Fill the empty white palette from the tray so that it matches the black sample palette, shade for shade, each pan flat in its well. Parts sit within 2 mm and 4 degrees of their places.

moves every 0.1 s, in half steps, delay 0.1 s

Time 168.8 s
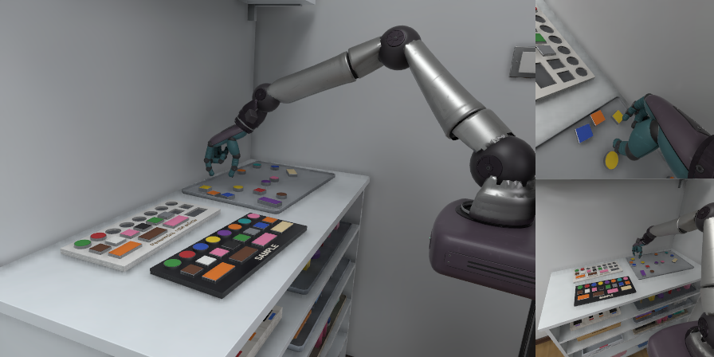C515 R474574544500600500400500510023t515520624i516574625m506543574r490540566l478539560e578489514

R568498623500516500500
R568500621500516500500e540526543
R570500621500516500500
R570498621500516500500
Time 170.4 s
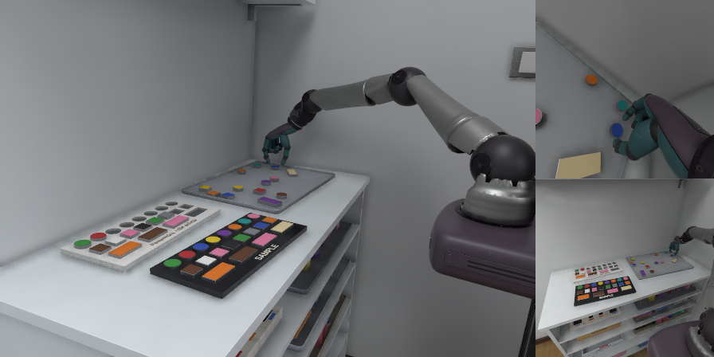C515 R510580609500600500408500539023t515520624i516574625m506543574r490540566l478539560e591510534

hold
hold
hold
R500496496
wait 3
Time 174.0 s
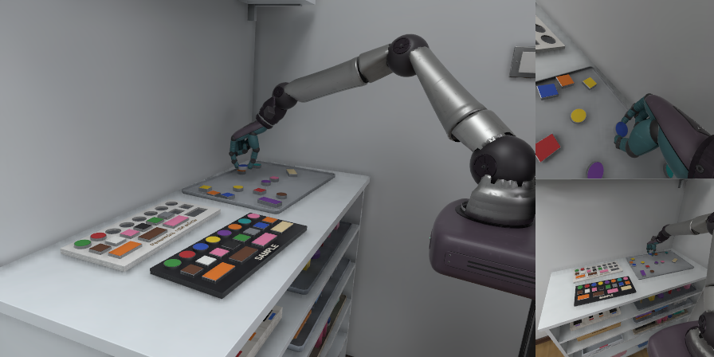C515 R482574559500600500401500515014t515526624i515566625m507545563r489543555l478542551e582491519

R434498377500482500500
R434498375500482502500
R434498377500482502500
R434500375498482500500
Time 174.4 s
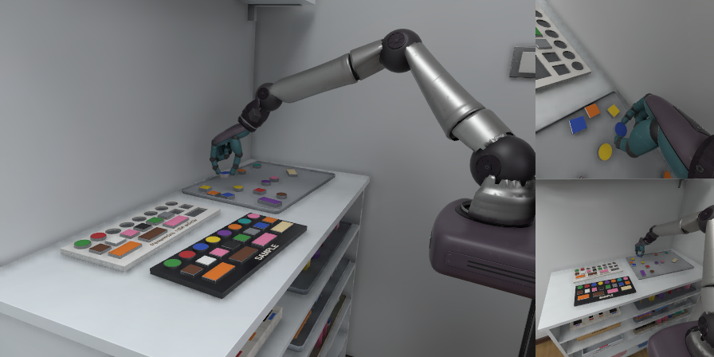C515 R470574538500600500400500504014t515526624i515566625m507545563r489543555l478542551e575489513

R434498377500482500500
R432498377500484500500
R434498377500484500500
R434498377500484500500
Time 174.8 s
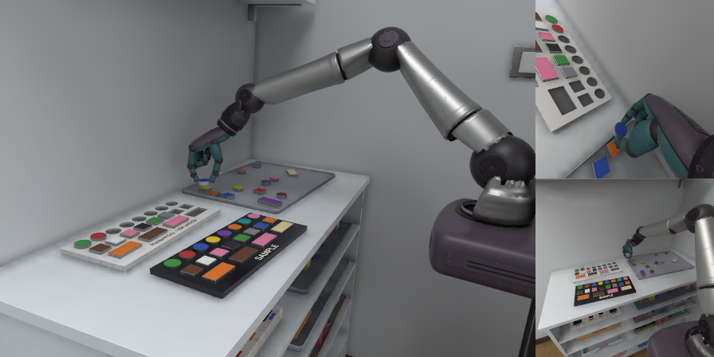C515 R458574517500600500400500494014t515526624i515566625m507545563r489543555l478542551e566490506

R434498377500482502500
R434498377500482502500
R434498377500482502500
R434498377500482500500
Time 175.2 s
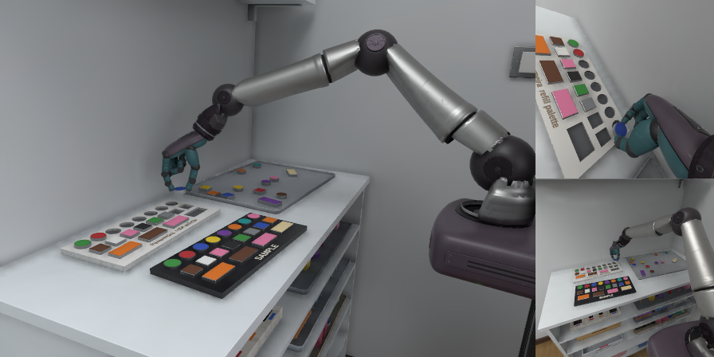C515 R446574497500600500401500484014t515526624i515566625m507545563r489543555l478542551e556493497

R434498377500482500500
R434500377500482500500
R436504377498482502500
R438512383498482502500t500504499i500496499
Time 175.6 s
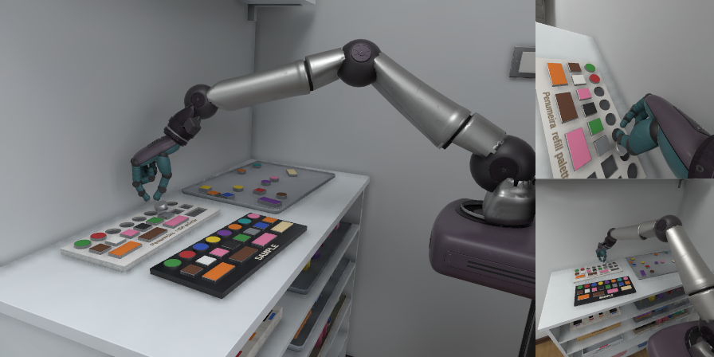C515 R434574476500600500404500474000t516537622i517555623m507545563r489543555l478542551e546500487

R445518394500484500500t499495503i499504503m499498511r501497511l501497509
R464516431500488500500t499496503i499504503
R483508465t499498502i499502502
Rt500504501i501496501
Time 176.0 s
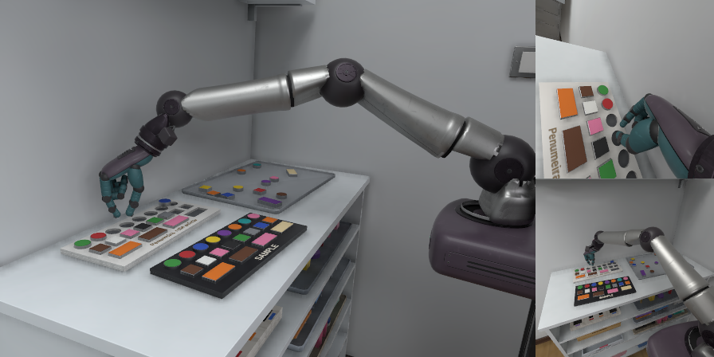C515 R427577462501600500406501466002t515534624i516558626m506543573r490540566l479539560e539508479

Rt500505500i501495500
Rt500505500i501494499
R505496508500502500500t500493500i499505500
R512490527500506500500t500482500i498521500
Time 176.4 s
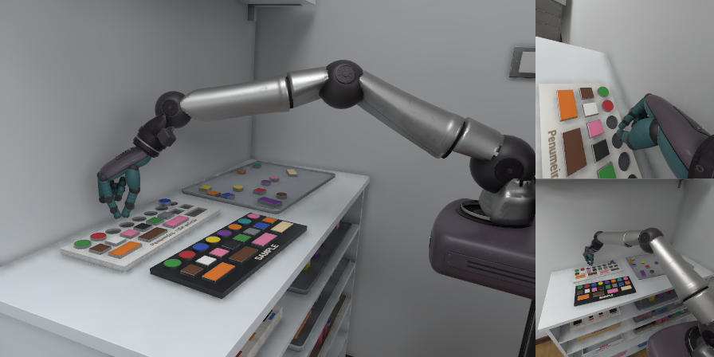C515 R427577462500600500406500466000t515537624i517553625m506543574r490540566l479539560e539508479

R523482556500512500500
R533482588500516502500
R541484611500520502500
R546494623500520500500
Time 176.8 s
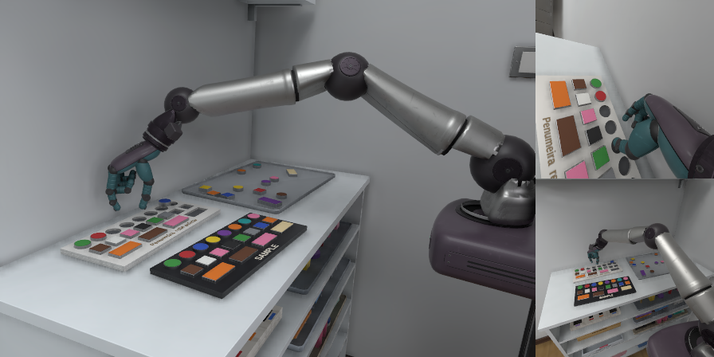C515 R431575474500600500403500474023t515521624i515574626m506543574r490540566l479539560e543503485

R546500623500522500500
R543510613500522500500
R538516599500520500500
R530518576500516500500
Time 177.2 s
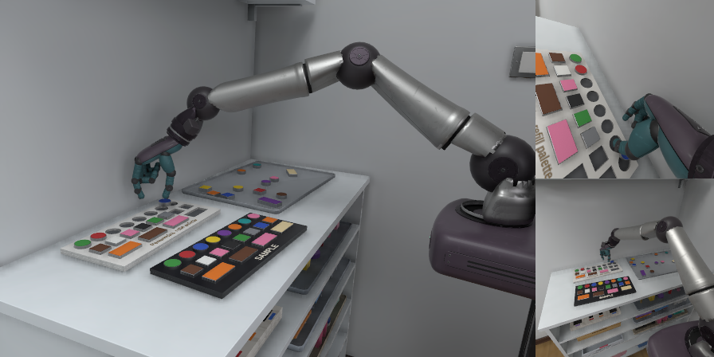C515 R438576493500600500401500486024t515520624i515574626m506543574r490540566l479539560e550498493

R520514553500512500500
R512508527
hold
hold
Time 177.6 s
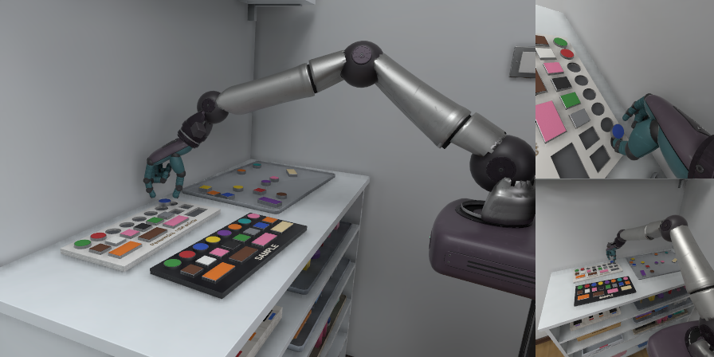C515 R440578500500600500400500492024t515520624i515574626m506543574r490540566l479539560e551498496

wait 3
R504498502
hold
hold
R504498502
hold
hold
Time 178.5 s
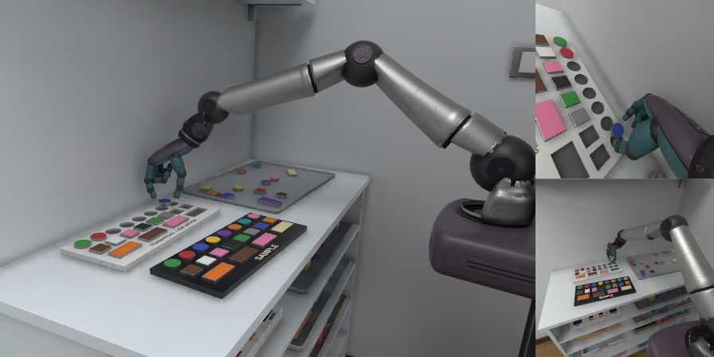C515 R441578500500600500400500492024t515520624i515574626m506543574r490540566l479539560e552498496

hold
R502506500
R500516500
R500522500
R500520500t500506500i500494500
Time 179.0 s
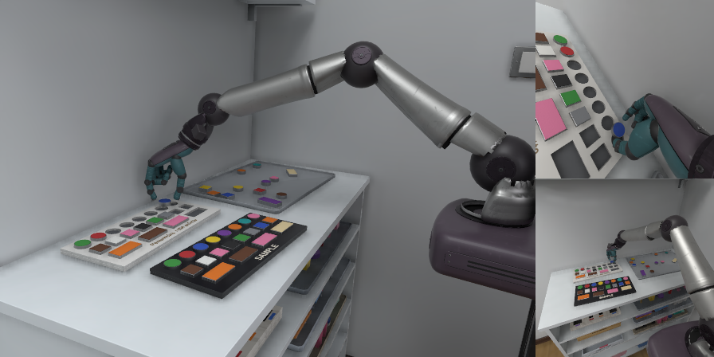C515 R441581500500600500400500492024t515520624i515574626m506543574r490540566l479539560e551499496

R502512500
Rt500506500i500494500
R504500500t500504500i500493500
Rt500501500i500496500
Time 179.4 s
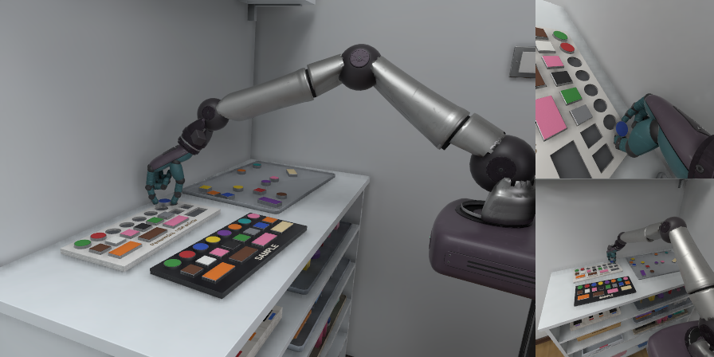C515 R440582500500600500400500492015t515526625i515568626m506543574r490540566l479539560e550500496

Rt500503499i500495498r500500499l500500499
Rt500508498i501491497m500500498r500500497l500500498
Rt501512497i502489497m500500497l501500497
Rr500500497
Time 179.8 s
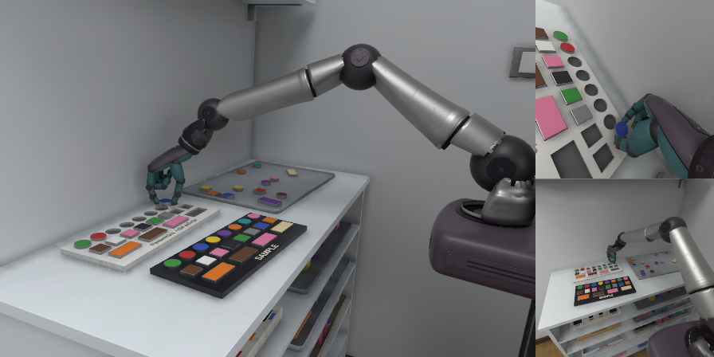C515 R441582500500600500400500492014t515526624i515567625m506543572r490540564l479539558e551500496

Ri501489497m500500497r500500497l501501497
Ri501488497m500500497
R502488500m500500497r500500497l500500498
R502466500m500500497r499500497l500500498
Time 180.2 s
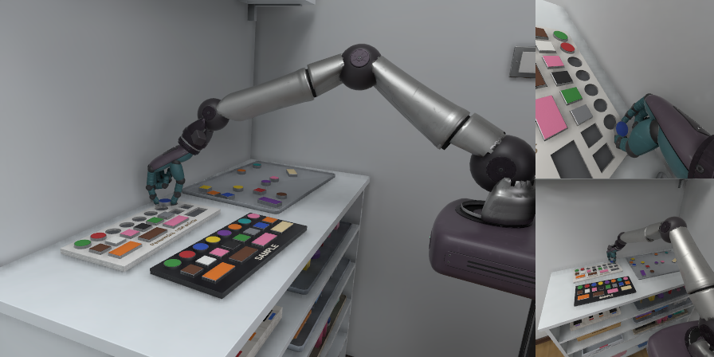C515 R441582500500600500400500492013t515527624i515566625m506544568r491540561l479540555e551499496

R497454490500498500500
R492456471500494500500m500500497r500501497l500501498
R481470443500488500500
R471480418500484500500m500500497r500501498l500501498
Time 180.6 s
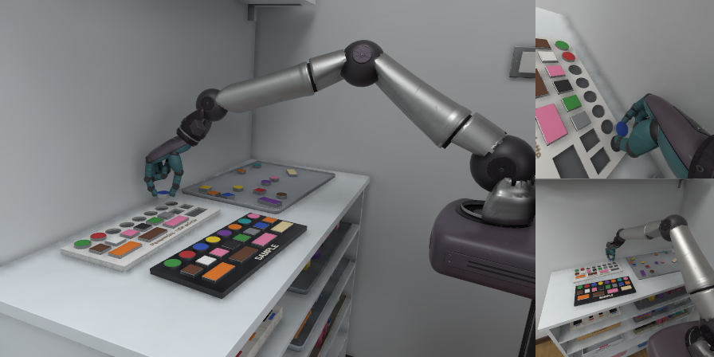C515 R439576496500600500401500489013t515527624i515566625m506544565r490541557l479541553e551498494

R466486400500482500500
R463492391500480500500m500501499r499501499l500501499
R461498389500480500500
R461502389500480500500
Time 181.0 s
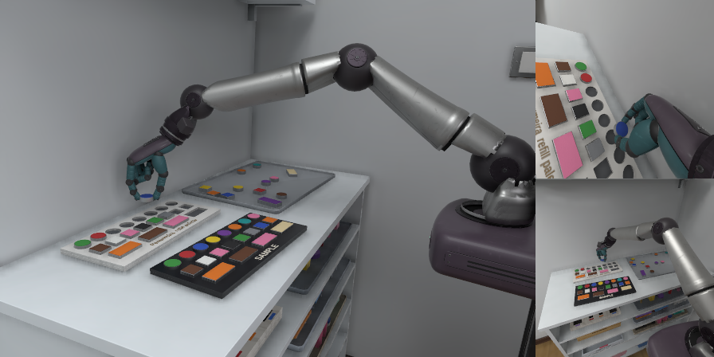C515 R432574479500600500403500478014t515527624i515566625m506544563r490542556l478542551e545501486

R463510395500480500500i502489497m500501499r500502499
R468518404500482502500
R474522422500484502500
R481522441500486502500
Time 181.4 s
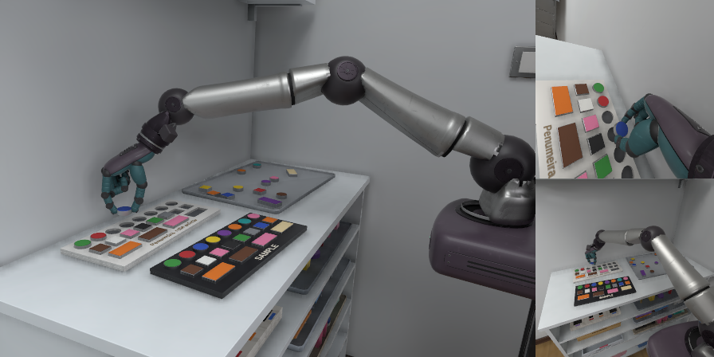C515 R426577462500600500406500467014t515527624i515566625m506545562r490543556l478542551e538508478

R489516463
R497508482500494500500
hold
hold
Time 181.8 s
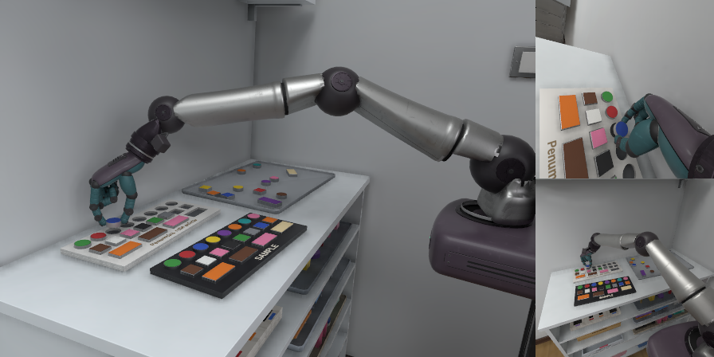C515 R424579457500600500407500463014t515527624i515566625m506545562r490543556l478542551e536512476

hold
R502504502
R500512502
R500516502
R500514500t501509498i501492498
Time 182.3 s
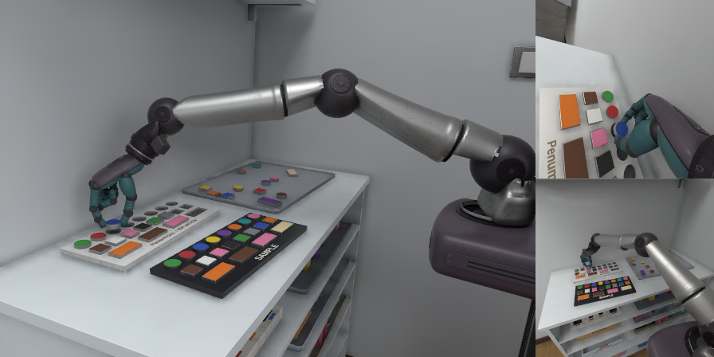C515 R424581457500600500407500463014t515527624i515566625m506545562r490543556l478542551e536513476

R502508500t500503499i500497499
R504504500t500499500i500501500
Rt500497500i500503500
R504500502t500497500i500503500
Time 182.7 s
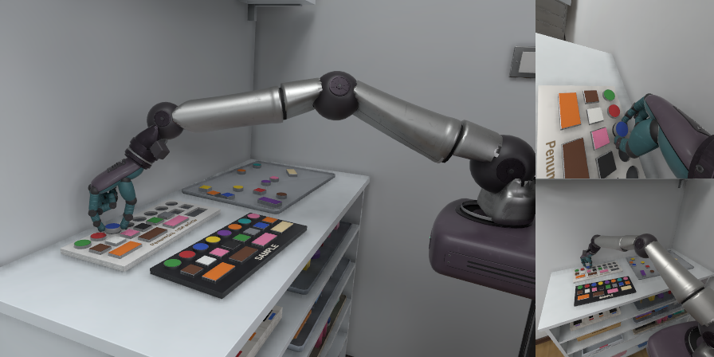C515 R424582457500600500407500463017t515525624i515568625m506545562r490543556l478542551e536514476

Ri500503500
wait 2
Ri500502500
Ri500502500
hold
Ri500502501
Ri500502501
R502490500
R502476500
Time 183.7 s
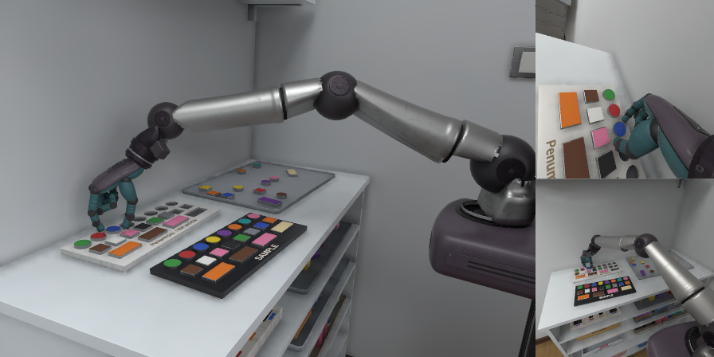C515 R424582457500600500407500463020t515523624i516570625m506545562r490543556l478542551e536514476

R511462511500502500500t500497500i500505500m500499505r500499502l500500502
R525458532500508500500i499503500m500499506r500498506l500499503
R545464563500512500500i499501499m500500506r500498504l501497504
R562472589498516500500i500499500m500500506r500498507l501498505
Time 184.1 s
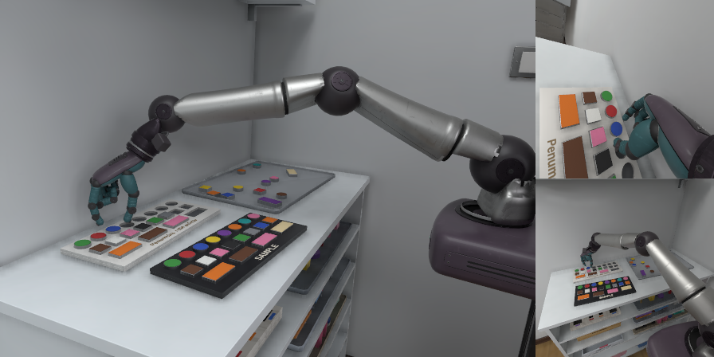C515 R426577460500600500406500465024t515520624i515574626m506544567r490542559l478541553e539507479

R575480608500518500500m500500505l500500503
R582486616500520500500m500499504r500500504l500500503e568434571
R584492618500520500500m500500502r500500502e570442567
R582496618500518500500m500500502
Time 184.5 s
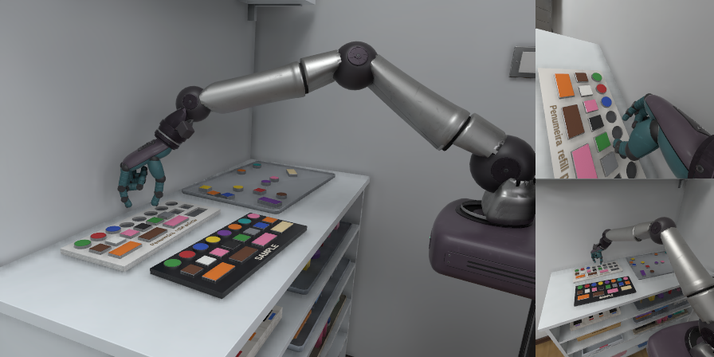C515 R438574478500600500403500475024t515520624i515574626m506544573r490540565l478540558e550495490

R582498620500518500500m500500501l501500501
R582498618500518500500
R582498620500520500500
R582498620500520500500
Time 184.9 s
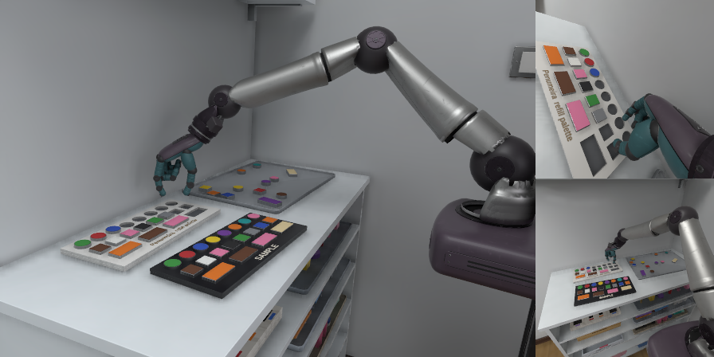C515 R451574498499600500401499486024t515520624i515574626m506544574r490540566l479539559e562488499

R582498620500520498500
R584498620500520498500
R582500620500518500500
R582506618500520500500
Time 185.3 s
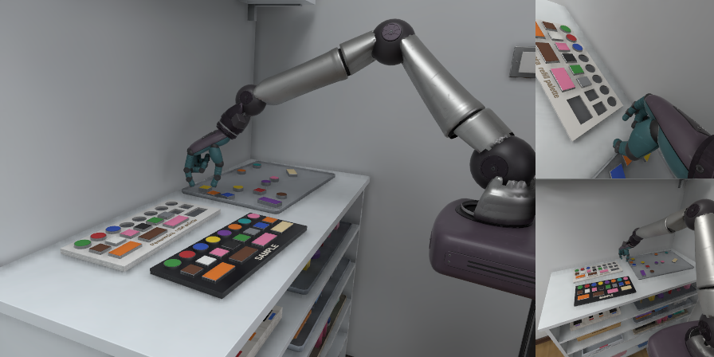C515 R465574518500600500400500498024t515520624i515574626m506544574r490540566l479539559e573484506

R577514612500518500500
R573522602500520500500
R561526585500518500500
R545526564500514500500
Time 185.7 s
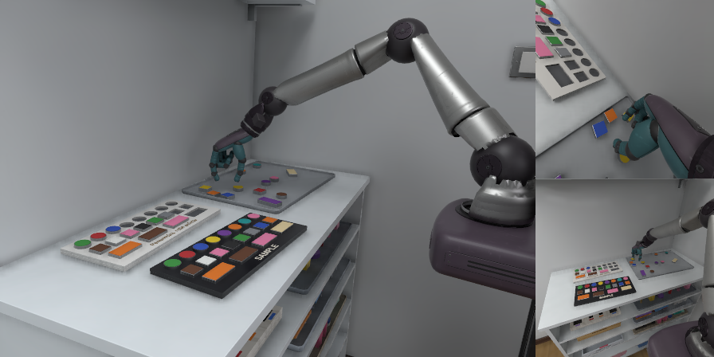C515 R478577537500600500400500509024t515520624i515574626m506544574r490540566l479539559e581484512

R529518540500510500500
R516512519
hold
R502500500
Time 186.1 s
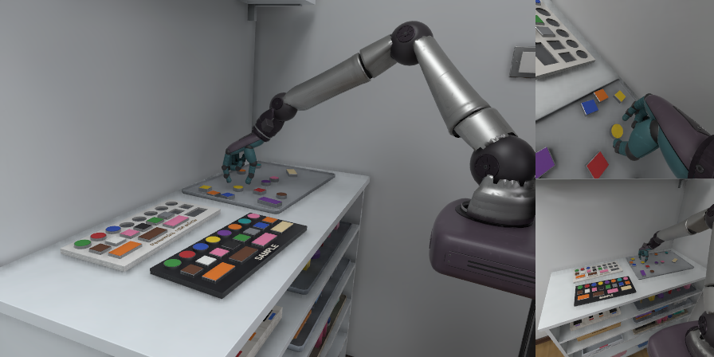C515 R483580544499600500401500515024t515520624i515574626m506544574r490540566l479539559e582485514

hold
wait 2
R500510498
R500520498
R500526498
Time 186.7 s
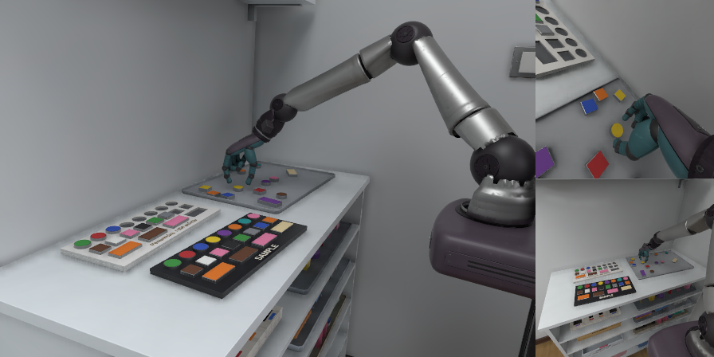C515 R482581543500600500401500515024t515520624i515574626m506544574r490540566l479539559e582486514

R502522498t500504501i499494500
R502512500
R502506500t500505500i500494500
R502502500t500506500i500493500
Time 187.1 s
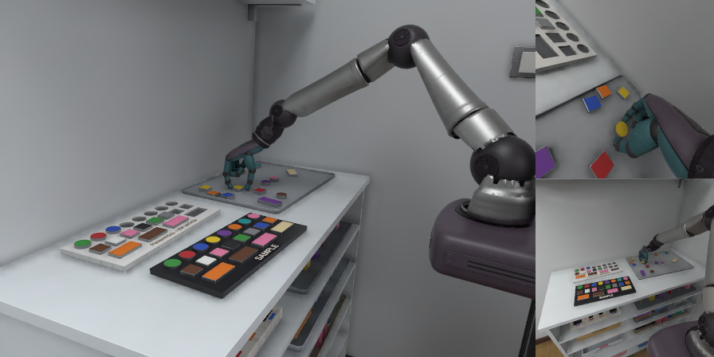C515 R482584543500600500401500515017t515523625i515568626m506543574r490540566l479539559e581487515

Rt500506500i500493500
Rt500501499i500497499
Rt501505498i501493498m500500499
Rt501510497i502489496m500500497r500500497l500500498
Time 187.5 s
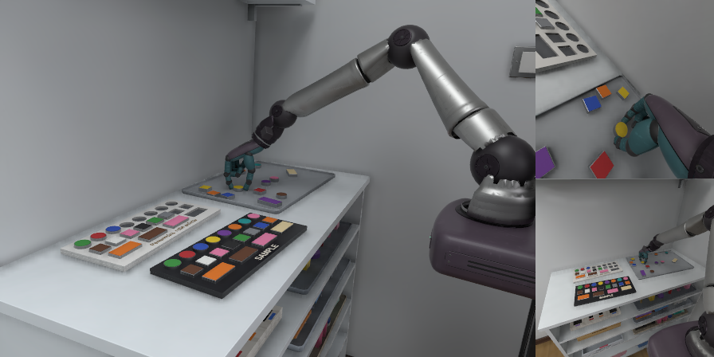C515 R482585543499600500401499515015t515525624i515566626m506544574r490540566l479539559e581487515

Rt501513497i502488496
Ri502488497m500500497r500500497l501500497
Rm500500497r500500497
R502490500m500500497r500500497l501501498
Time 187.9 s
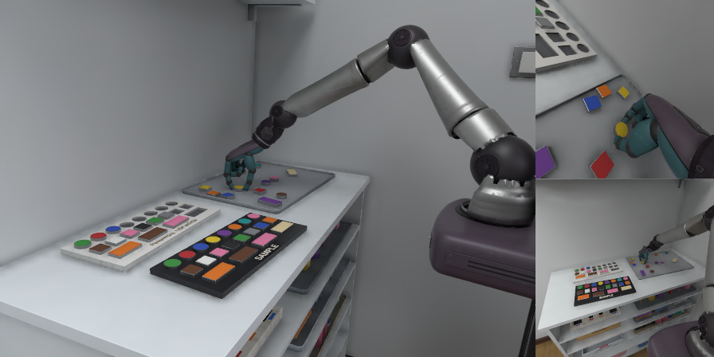C515 R482585543500600500401500515014t515525624i515565625m506544570r490540562l479539556e581487515

R502472500m500500497r500500497l500500498
R493456489500496500500
R480448472500492500500m500500497r500501497l500500498
R463456445500488500500
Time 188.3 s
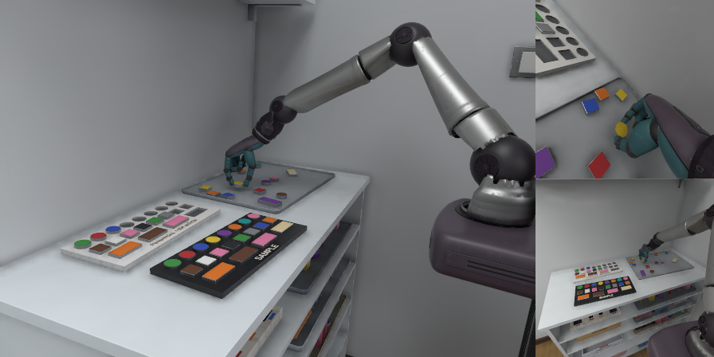C515 R481579542500600500401500513014t515525624i515565625m506544567r490540559l479540554e582485513

R445466420500484500500m500500497r500501498l500501498
R434476403500482500500
R429482395500482500500m500501498r499501498
R429490393500482500500
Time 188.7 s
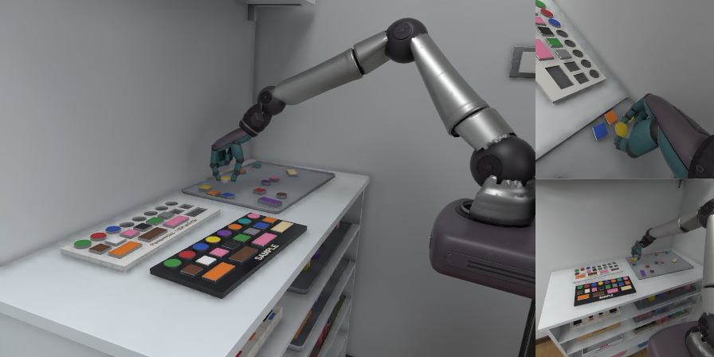C515 R471575527500600500400500503014t515525624i515565625m507544564r490541557l479541552e575484508

R429494393500480500500m500501499r500501499l500501499
R429496393500480500500
R427498394500480500500r500502499
R429498393500480502500
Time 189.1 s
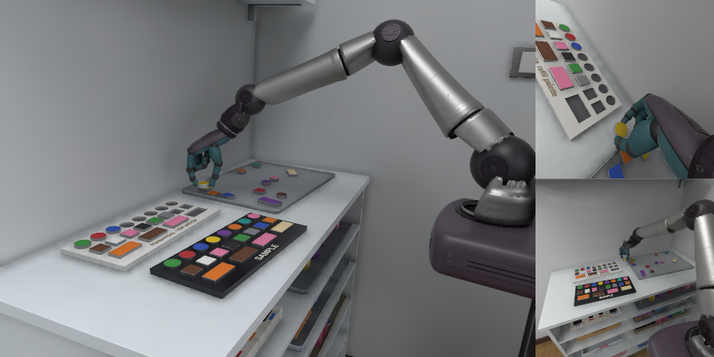C515 R459574510501600500400501492015t515525624i515565625m507545563r490542556l478542551e566487502

R427498394500482502500
R429500393500482502500
R429498393500482500500
R429500393500480500500
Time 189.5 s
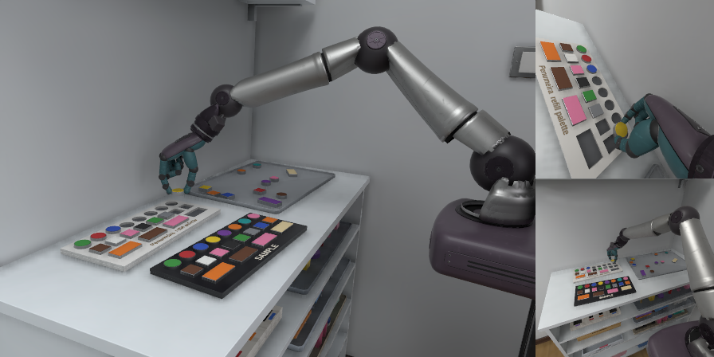C515 R446574492500600500402500481015t515525624i515565625m507545563r490543556l478542551e555492495

R429504395500480502500
R432512399500480502500
R438520409500480502500
R450522424498482500500
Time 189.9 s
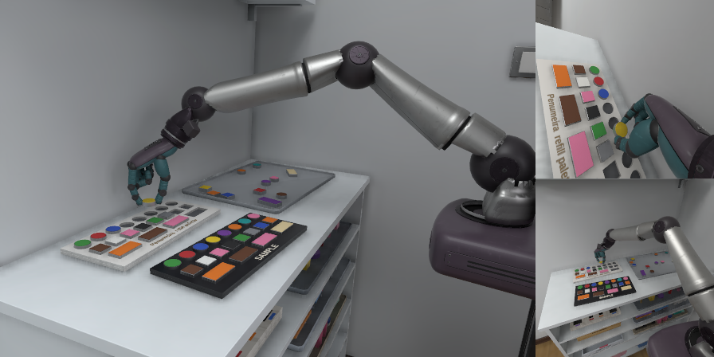C515 R434576474500600500405500469015t515525624i515565626m507545563r490543556l478542551e545502487

R463520443498486500500
R479514464
R491508483500496502500
hold
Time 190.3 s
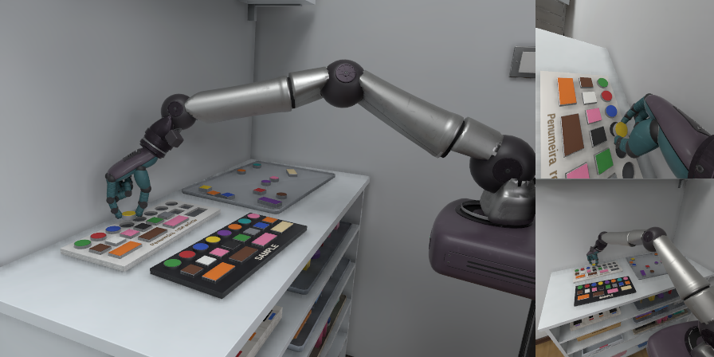C515 R428579466500600500407500463015t515525624i515565626m507545563r490543556l478542551e539509483

hold
hold
R502504502
R500512502
R500516502
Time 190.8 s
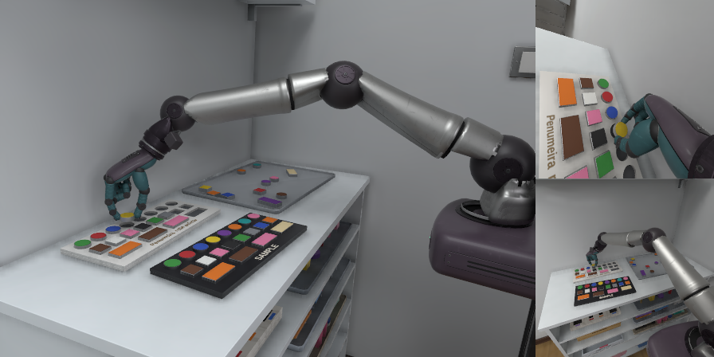C515 R428580466500600500407500463015t515525624i515565626m507545563r490543556l478542551e539509483

R500514500t502509498i501492498
Rt500503499i500497499
R502504500t500499500i500501500
Rt499497500i500503500
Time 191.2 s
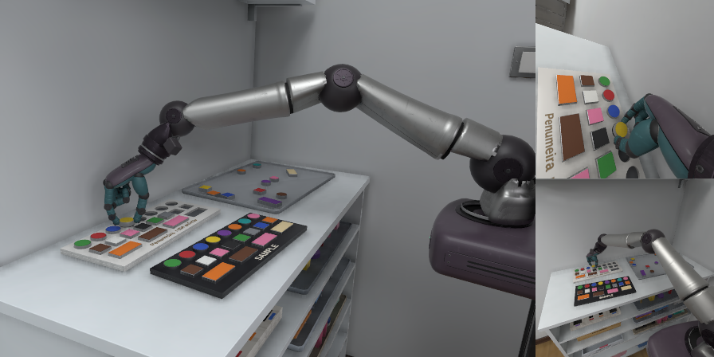C515 R428582466500600500407500463016t515524624i515566625m507545563r490543556l478542551e539511483

Rt500496500i501504500
Ri500504500
Ri500504500
hold
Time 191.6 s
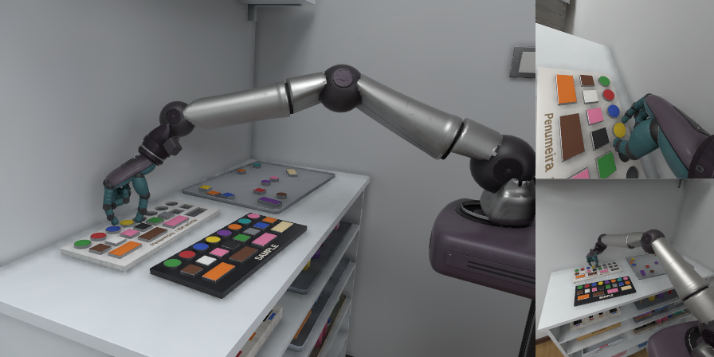C515 R428582466500600500407500463021t515521624i516570625m507545563r490543556l478542551e539511483

Rt500499500i500503500
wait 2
Ri499502501
Rt500498500
R504490502
R502476502t500501500
R511462511500502500500t500500501i500506500m500499505r500498504l500499504
R524458528500508500500i500503499m500499506l500499503
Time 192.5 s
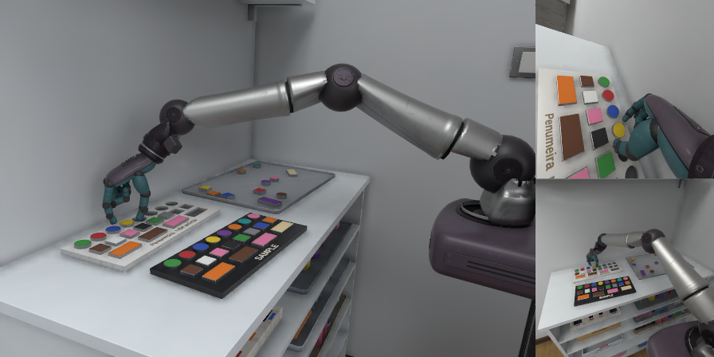C515 R428580467500600500407500463024t515520624i515573626m507545564r490543556l478541552e539509483

R545462557500514500500i500501499m500500506r500498507l501498506
R565474581500520500500i500499500m500500506r500499504l500499503e556434550
R578480596500522500500m500499505r500500504l500500503
R585486603500524500500r500500502l500500502
